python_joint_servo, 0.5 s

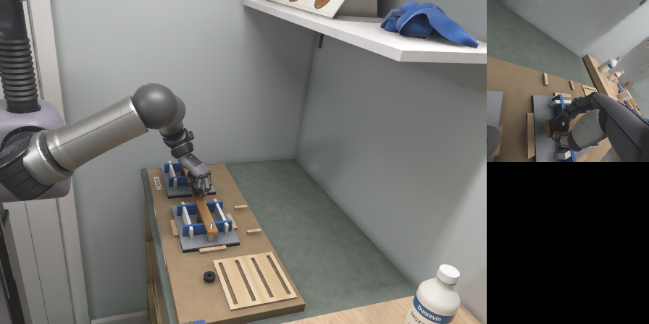R joints 121 8 56 106 89 84 -40, 459 5 93, 0 1 -100, 64 -76 0, 21, tips 11 20 104, 20 53 105, 5 53 105, -8 34 50. Torso joints 730. Base. Camera 236 -925 679, 31 84 -45, 95 -31 9
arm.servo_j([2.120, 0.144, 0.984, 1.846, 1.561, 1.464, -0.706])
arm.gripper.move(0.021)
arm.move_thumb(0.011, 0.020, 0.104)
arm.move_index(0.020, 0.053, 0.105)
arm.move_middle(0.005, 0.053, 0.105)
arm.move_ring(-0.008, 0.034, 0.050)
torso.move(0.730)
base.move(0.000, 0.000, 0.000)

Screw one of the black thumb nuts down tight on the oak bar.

arm.servo_j([1.942, -0.025, 0.967, 1.240, 2.185, 1.811, 0.033])
arm.gripper.move(0.006)
arm.move_thumb(0.016, 0.033, 0.101)
arm.move_index(0.019, 0.046, 0.103)
arm.move_middle(0.005, 0.046, 0.103)
arm.move_ring(-0.008, 0.035, 0.047)
